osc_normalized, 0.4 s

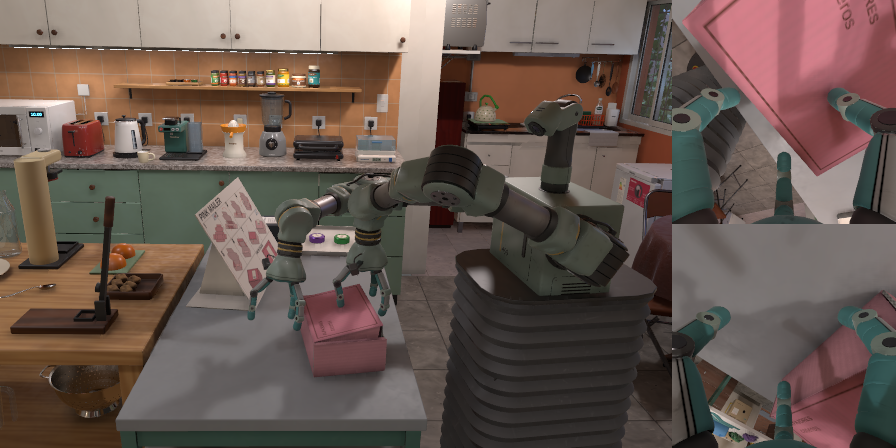R 665 -23 66, 16 26 -95, -99 0 -17, 118, tips 0 -67 147, 58 34 147, -58 34 146. L 466 4 113, 0 0 -100, 100 0 0, 98, tips 0 57 146, 49 -29 146, -50 -29 146. Base. Camera 718 1173 693, -14 -94 -31, -99 14 2

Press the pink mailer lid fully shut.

[-0.002, 0.000, 0.002, 0.000, 0.000, 0.000, -0.67, 0.000, 0.000, 0.000, 0.000, 0.000, 0.000, 0.000, 0.000, 0.000, 0.119, 0.016, 0.122, 0.006, -0.336, 0.084, -0.38, 0.000, 0.000, 0.000, 0.000, 0.000, 0.000, 0.000, 0.000, 0.000, 0.000, 0.000, 0.000]
